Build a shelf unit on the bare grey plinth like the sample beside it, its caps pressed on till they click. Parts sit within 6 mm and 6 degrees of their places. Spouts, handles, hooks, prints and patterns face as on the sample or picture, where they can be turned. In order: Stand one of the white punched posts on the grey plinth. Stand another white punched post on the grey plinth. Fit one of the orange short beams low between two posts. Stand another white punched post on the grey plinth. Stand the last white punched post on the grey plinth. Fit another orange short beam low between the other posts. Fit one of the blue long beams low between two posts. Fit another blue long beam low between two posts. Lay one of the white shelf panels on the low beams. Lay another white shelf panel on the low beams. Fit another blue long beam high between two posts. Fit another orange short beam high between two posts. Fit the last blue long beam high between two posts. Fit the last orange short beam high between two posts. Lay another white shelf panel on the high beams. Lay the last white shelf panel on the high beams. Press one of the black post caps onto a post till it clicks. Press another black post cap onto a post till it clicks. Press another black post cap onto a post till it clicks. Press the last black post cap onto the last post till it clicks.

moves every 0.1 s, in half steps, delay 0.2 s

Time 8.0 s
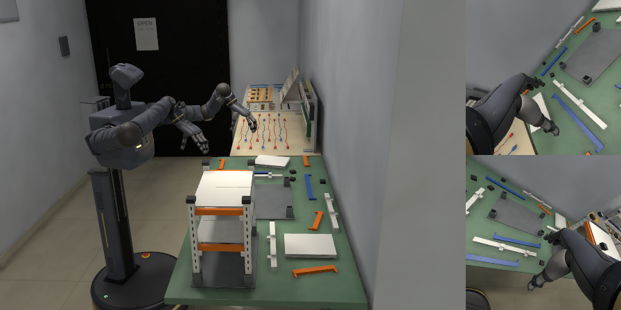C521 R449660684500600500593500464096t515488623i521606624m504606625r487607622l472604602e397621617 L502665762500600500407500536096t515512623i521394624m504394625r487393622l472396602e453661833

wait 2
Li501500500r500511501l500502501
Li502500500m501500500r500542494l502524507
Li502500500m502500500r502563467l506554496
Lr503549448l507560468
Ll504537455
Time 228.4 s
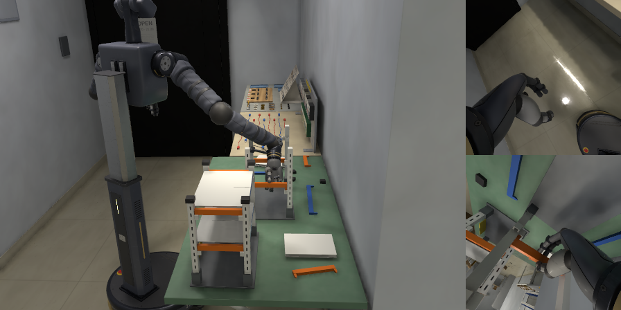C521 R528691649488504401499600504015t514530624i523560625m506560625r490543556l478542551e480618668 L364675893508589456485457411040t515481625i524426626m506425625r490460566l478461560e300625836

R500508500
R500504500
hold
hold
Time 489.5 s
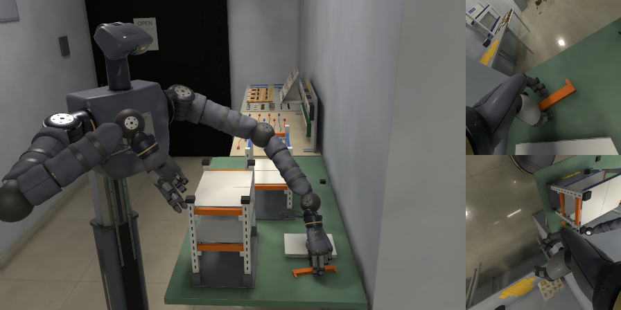C521 R460620478558551436507575566040t515519624i524574625m506574626r490540566l479539560e371606460 L558725552500600500485500599039t515480624i524426625m507426625r490460566l478461560e520629626

hold
Lt500492500i500508500m500508500
Lt500489500i500511500m500511500
Lt500489500i500512500m500511500
Lt500491500i500505500m500505500
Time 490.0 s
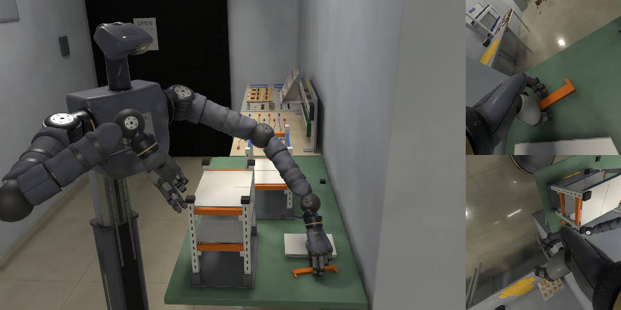C521 R460620479558551436507575566040t515519624i524574625m506574626r490540566l479539560e371606460 L558725552500600500485500599031t515476624i524431625m507431625r490460566l478461560e519629626

Lt500498500i500505500m500505500
Li499502499m499501499l500500499
Lt501492497i499505498m499504498r500500497l501499498
Lt502484495i498506498m499506497l501500497
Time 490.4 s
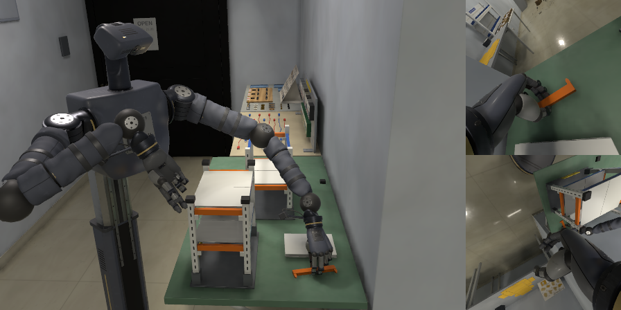C521 R460620479558551436507575566040t515519624i524574625m506574626r490540566l479539560e371606460 L558725552500600500485500599017t515470625i524438626m507438626r490460566l478461560e519629626

Lt502484495i499507498r500500497l501499497
Lt502484495i499509497m500508497r500500497
Lr500500497l501500498
Lr500500497l500500498
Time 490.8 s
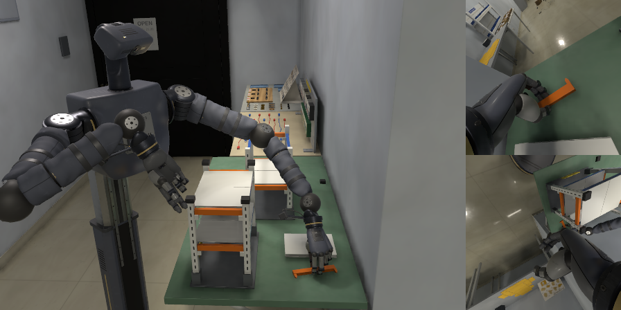C521 R460620479558551436507575566040t515519624i524574625m506574626r490540566l479539560e371606460 L558725552500600500485500599015t515468624i524438625m506438625r490460563l479461557e519629626

Lr500500497l500500498
L500498500
L500494500i498508498r500499497l500499498
L500488500
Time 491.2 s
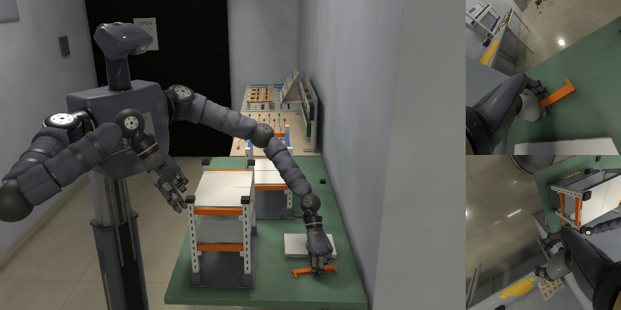C521 R460620479558551436507575566040t515519624i524574625m506574626r490540566l479539560e371606460 L558725552500600500485500599015t515469624i524439625m506439625r490460559l479460554e519629626

L500480500
L500470502498500502500t501485495r500499499l500499499
L500458502499498506500e512466514
L498450500496494515500e512466514
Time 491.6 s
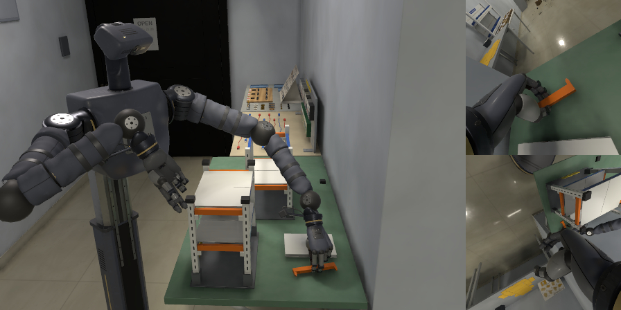C521 R460620478558551436507575566040t515519624i524574625m506574626r490540566l479539560e371606460 L558721552500600500485500599015t515469624i523439625m506439625r490459557l478459552e521626628

L497446496494490525500r499499499l500499499
L491444493491488532500
L489440492492488536500
L482438491494488537500
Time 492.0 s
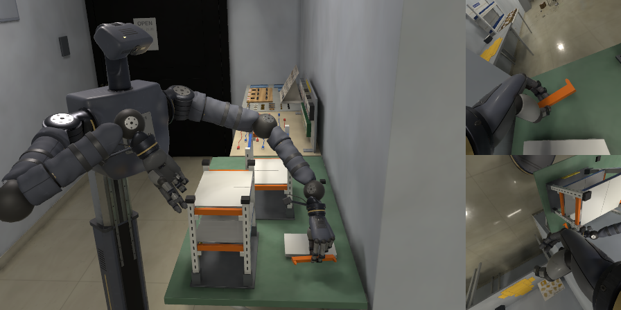C521 R460620478558551436507575566040t515519624i524574625m506574626r490540566l479539560e371606460 L556708551481598494477501597015t515469624i523439625m506439625r490458556l478458551e523620631

L478434487496488535500
L475432486498490537500e507472503
L473430484498490537500e506478501
L473432484500490536500e503486504
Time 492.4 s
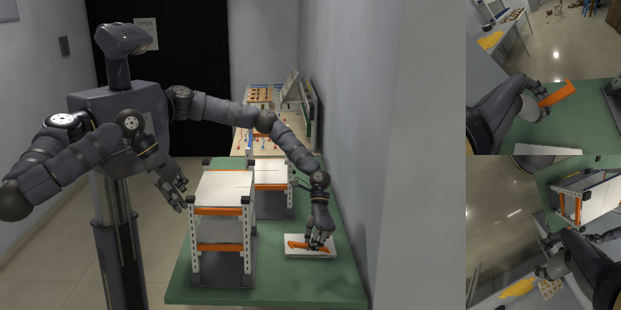C521 R460620479558551436507575566040t515519624i524574625m506574626r490540566l479539560e371606460 L551695548458590489470497595015t515469624i523439625m506439625r489458556l478458551e524616633

L473436486502492538500
L471438486504492538500
L471440484506492538500e502492498
L471442484510492537500
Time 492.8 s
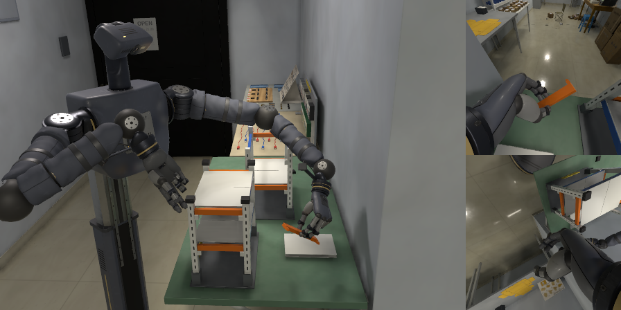C521 R460620479558551436507575566040t515519624i524574625m506574626r490540566l479539560e371606460 L544681545436576487465487593015t514469624i523439625m506439625r489458556l478458551e525612633

L469444483512494535500
L467444483512494535500e502494489
L467446485514494536500e500496490
L467444485518494534500
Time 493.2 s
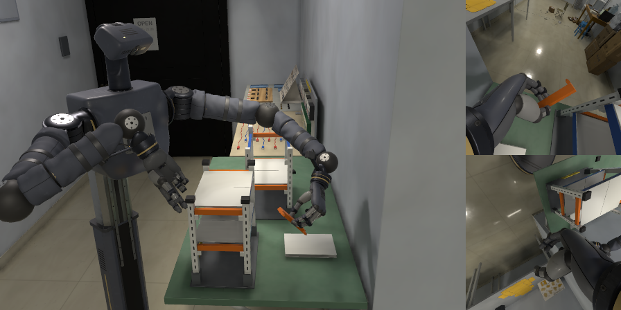C521 R460620478558551436507575566040t515519624i524574625m506574626r490540566l479539560e371606460 L536666541417554488466468589015t514469624i523439625m506438625r489458556l478458551e525611631

L467438483519496531500
L465434483521496531500
L463430486523496531500e504482487
L462424488525496528500e503478493
